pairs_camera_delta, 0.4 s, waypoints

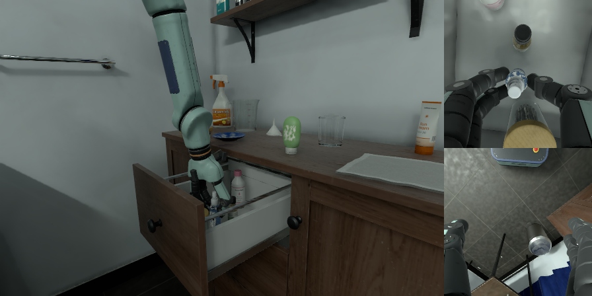R 60 -83 -74, 3 97 22, 13 -22 97, 152, tips 0 -92 177, 15 90 178, -15 90 178. L -22 180 725, 19 90 38, 74 13 -66, 23, tips 0 24 176, 15 -22 178, -15 -21 178. Camera 403, -3 -97 -22

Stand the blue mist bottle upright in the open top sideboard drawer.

R: position x=+0 y=+0 z=+0 | L: position x=-1 y=+3 z=+0 rotation rx=+0.1 ry=+0.0 rz=-0.1 grip=-14 thumb thumb_x=+0 thumb_y=-8 thumb_z=-3 index index_x=+0 index_y=+8 index_z=-2 middle middle_x=+0 middle_y=+6 middle_z=-2
